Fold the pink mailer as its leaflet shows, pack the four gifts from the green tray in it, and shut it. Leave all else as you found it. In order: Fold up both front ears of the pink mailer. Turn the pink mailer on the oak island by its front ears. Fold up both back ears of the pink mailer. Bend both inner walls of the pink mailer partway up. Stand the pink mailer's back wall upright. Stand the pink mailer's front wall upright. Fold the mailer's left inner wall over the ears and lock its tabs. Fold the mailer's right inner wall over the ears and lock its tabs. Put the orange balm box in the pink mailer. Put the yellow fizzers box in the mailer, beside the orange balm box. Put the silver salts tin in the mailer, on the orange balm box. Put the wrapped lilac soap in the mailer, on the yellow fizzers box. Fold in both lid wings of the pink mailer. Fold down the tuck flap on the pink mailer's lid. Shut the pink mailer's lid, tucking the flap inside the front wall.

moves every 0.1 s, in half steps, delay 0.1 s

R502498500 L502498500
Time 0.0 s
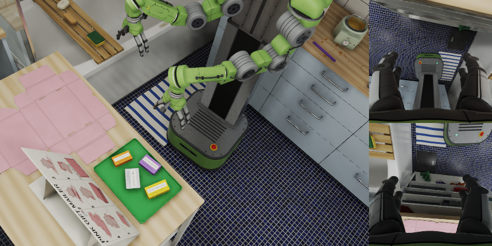C557 R489803543500600500579500439126t518426647i518574647m482574647r482426647e558768563 L537803448500600500421500561126t518574647i518426647m482426647r482574647e604756483

R502492500 L502494500
R502480500e500482500 L504480500e500482500
R504462502e500466500 L504462502e500466500
R504448502e500452500 L504448502e498452500
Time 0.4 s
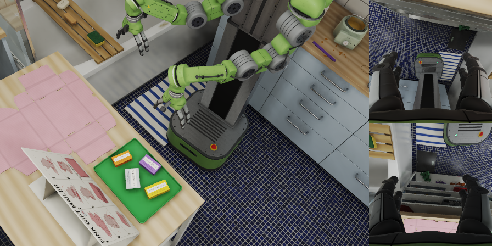C557 R489800543500600500579500439126t518426647i518574647m482574647r482426647e558766563 L537800448500600500421500561126t518574647i518426647m482426647r482574647e604754483

R504446502e498450500 L502448502e498452498
R502450500e498452500 L502450500e498452498
R502452500e498454500 L502452500e500454498
R502458500e500460500 L502458500e500456500
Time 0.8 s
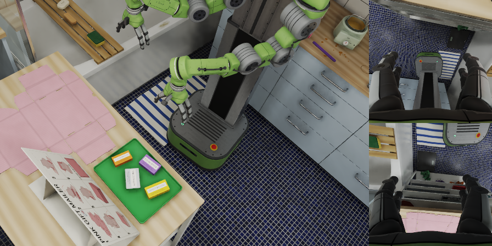C557 R489790543500600500579500439126t518426647i518574647m482574647r482426647e558756563 L537790449500600500421500561126t518574647i518426647m482426647r482574647e604745483

R502472502e502472502 L504472500e502468500
L504490502
hold
hold
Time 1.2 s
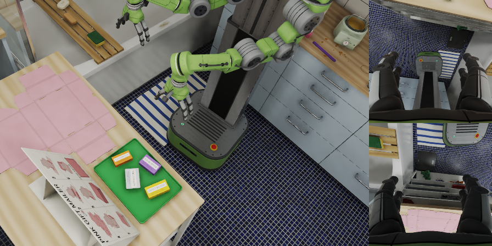C557 R489785543500600500579500439126t518426647i518574647m482574647r482426647e558750563 L537785449500600500421500561126t518574647i518426647m482426647r482574647e604738483

Re500500500 Le500498500
R504498500
R504498500
hold
hold
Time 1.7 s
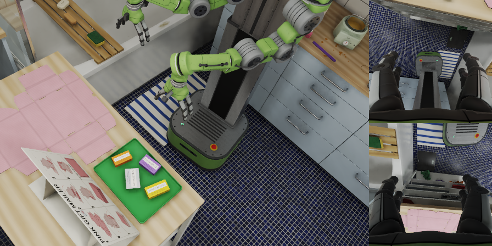C557 R489785543500600500579500439126t518426647i518574647m482574647r482426647e558750563 L537786449500600500421500561126t518574647i518426647m482426647r482574647e604738483

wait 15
R489514473500496500500t500505500i500495500m500495500r500505500 L518520520502496504500t500495500i500505500m500505500r500495500
R475530444500494500500t500510500i500490500m500490500r500510500 L534542541503492506500t500489500i500511500m500511500r500489500
R467538429500492502500t500512500i500489500m500489500r500511500 L543556554505488506500t500488500i500512500m500512500r500488500
R467536429500492502500t500510500i500489500m500489500r500511500e459520472 L541554554505488508500t500490500i500511500m500511500r500489500e532532519
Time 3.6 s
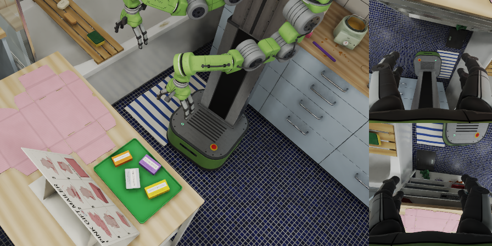C557 R486788538501600500581499441121t518431647i518569647m482569647r482431647e555752561 L540790452498600501419498559121t518569647i518431647m482431647r482569647e608743486

R470536430498492502500t500507500i500489500m500489500r500511500 L541554554505490508500t500493500i500511500m500511500r500489500
R472538432498492500500t500505500i500489500m500489500r500511500e465504473 L541554554503490508500t500495500i500511500m500511500r500489500
R477542444496492498500t500505500i500489500m500489500r500511500 L543556556505488508500t500495500i500511500m500511500r500489500
R480544456496490496500t500506500i500489500m500489500r500511500 L541554554505488508500t500494500i500511499m500511499r500489499
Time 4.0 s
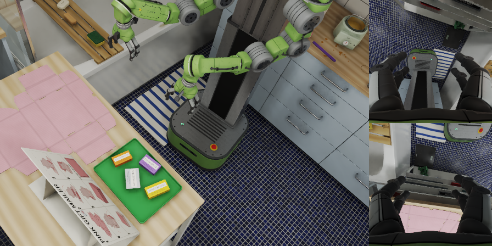C557 R479797524501600500584499445096t518442647i518555647m482555647r482445647e546756555 L547801464493600503415492552096t518557647i518445647m482445647r482555647e621751493

R487548471493490495500t500507499i500489495m500489495r500511495 L541556554505490506500t500493500i500511495m500511495r500489495
R492550483491490491500t500508500i500489491m500489491r500511491 L537550549505490506500t500492500i500512490m500512490r500488490
R495552490491490489500t500509499i500488485m500488485r500512485e490510499 L525532532t500491499i500513485m500513485r500487485e532538515
R495550492491490489500t500509496i500489488m500489488r500511488 L511512513t500491495i500511488m500511488r500489488
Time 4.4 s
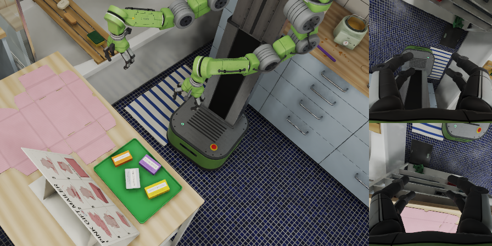C557 R476807517507600497587493451074t518450647i518540643m482540643r482460643e541758552 L555812474488599505412487545073t518549647i518460642m482460642r482540642e633759500

R499532494495492492500t500509492i500489492m500489492r500511492 Lt500491492i500510493m500510493r500490493
Rt500509489i500491497m500491497r500509497 Lt500491489i500508498m500508498r500492498
Rt500512488i500497499m500497499r500503499 Lt500489488i500504500m500504500r500496500
Rt500510492i500496500m500496500r500504500 Lt500490492i500503500m500503500r500497500
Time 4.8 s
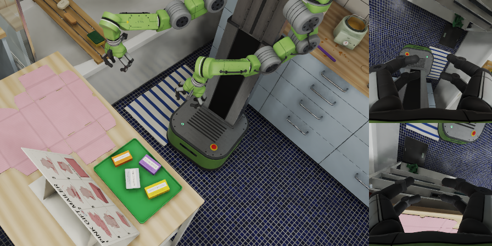C557 R476814515513599494589486456051t518461641i518529631m482529631r482471631e538759551 L556814476487599506411486544051t518539641i518472631m482472631r482528631e635763500

Rt500508495 Lt500492495i500502500m500502500r500498500
Rt500506498 Lt500502502i500503499m500503499r500497499
R502498502t500495503i500497499m500497499r500503499 Lt500495497i500512495m500512495r500488495
R504498502t500503500i500500499m500500499r500500499 L504498502t500498499i500502499m500502499r500498499
